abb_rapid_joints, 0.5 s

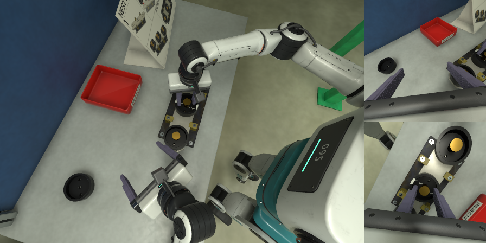R joints 87 7 -81 69 -96 98 104, 518 -6 85, 0 0 -100, 68 73 -1, 46. L joints 32 57 -15 140 -130 95 44, 471 267 169, 71 -7 -70, -10 -100 0, 128. Torso joints 356. Base. Camera 360 260 725, 17 -28 -94, -77 -63 5
T_ROB_R: MoveAbsJ [87.0,6.7,-80.5,68.9,-95.9,97.7,104.4], vmax, fine, tool0;
T_ROB_R: g_MoveTo 46.4;
T_ROB_L: MoveAbsJ [31.7,56.5,-14.9,140.4,-130.4,94.9,44.3], vmax, fine, tool0;
T_ROB_L: g_MoveTo 128.0;
Set_torso [355.7];
Set_base [0.0,0.0,0.0];

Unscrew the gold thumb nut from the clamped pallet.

T_ROB_R: MoveAbsJ [86.2,6.9,-80.6,69.5,-96.9,97.1,120.2], vmax, fine, tool0;
Set_base [0.0,-0.1,0.0];
